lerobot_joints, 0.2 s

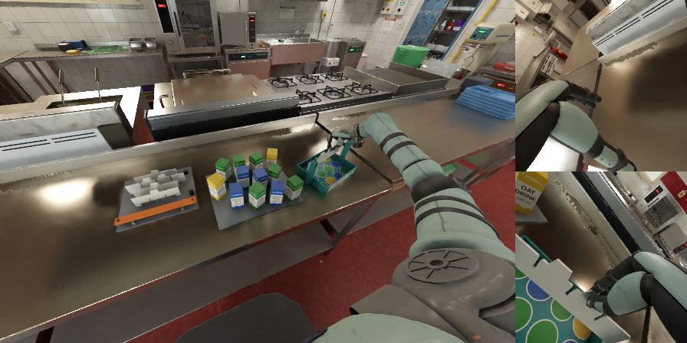R joints 33 67 -11 56 110 -67 -21, 547 -570 113, 12 3 -99, 96 26 13, 0, tips 13 34 104, 17 44 106, 3 45 105. L joints 130 113 -112 110 -133 95 -148, 420 502 336, 0 0 -100, -77 -64 0, 81, tips 13 10 103, 18 -89 104, 3 -90 105. Torso joints 296. Base. Head -22 41. Camera 109 -32 567, 65 -28 -71, -37 -93 3
{"right_j1.pos": 33.1, "right_j2.pos": 67.4, "right_j3.pos": -11.1, "right_j4.pos": 56.0, "right_j5.pos": 110.1, "right_j6.pos": -67.3, "right_j7.pos": -21.1, "right_grip.pos": 0, "right_thumb_x.pos": 13.0, "right_thumb_y.pos": 33.8, "right_thumb_z.pos": 104.2, "right_index_x.pos": 17.5, "right_index_y.pos": 44.3, "right_index_z.pos": 106.0, "right_middle_x.pos": 3.0, "right_middle_y.pos": 44.9, "right_middle_z.pos": 104.8, "left_j1.pos": 130.1, "left_j2.pos": 112.6, "left_j3.pos": -112.5, "left_j4.pos": 110.5, "left_j5.pos": -132.6, "left_j6.pos": 95.2, "left_j7.pos": -147.8, "left_grip.pos": 100, "left_thumb_x.pos": 12.7, "left_thumb_y.pos": 10.3, "left_thumb_z.pos": 103.3, "left_index_x.pos": 17.8, "left_index_y.pos": -89.0, "left_index_z.pos": 104.3, "left_middle_x.pos": 3.4, "left_middle_y.pos": -89.5, "left_middle_z.pos": 105.2, "t1.pos": 295.6, "forward.pos": 0.0, "left.pos": 0.0, "turn_left.pos": 0.0, "pan.pos": -22.0, "tilt.pos": 41.0}

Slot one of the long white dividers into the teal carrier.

{"right_j1.pos": 32.6, "right_j2.pos": 67.1, "right_j3.pos": -10.7, "right_j4.pos": 56.0, "right_j5.pos": 110.2, "right_j6.pos": -66.9, "right_j7.pos": -22.2, "right_grip.pos": 0, "right_thumb_x.pos": 14.8, "right_thumb_y.pos": 46.5, "right_thumb_z.pos": 99.2, "right_index_x.pos": 16.8, "right_index_y.pos": 35.8, "right_index_z.pos": 102.8, "right_middle_x.pos": 3.4, "right_middle_y.pos": 41.5, "right_middle_z.pos": 103.0, "left_j1.pos": 130.1, "left_j2.pos": 112.6, "left_j3.pos": -112.5, "left_j4.pos": 110.5, "left_j5.pos": -132.6, "left_j6.pos": 95.2, "left_j7.pos": -147.8, "left_grip.pos": 100, "left_thumb_x.pos": 12.7, "left_thumb_y.pos": 10.3, "left_thumb_z.pos": 103.3, "left_index_x.pos": 17.8, "left_index_y.pos": -89.0, "left_index_z.pos": 104.3, "left_middle_x.pos": 3.4, "left_middle_y.pos": -89.5, "left_middle_z.pos": 105.2, "t1.pos": 295.6, "forward.pos": 0.0, "left.pos": 0.2, "turn_left.pos": 0.0, "pan.pos": -21.8, "tilt.pos": 41.0}
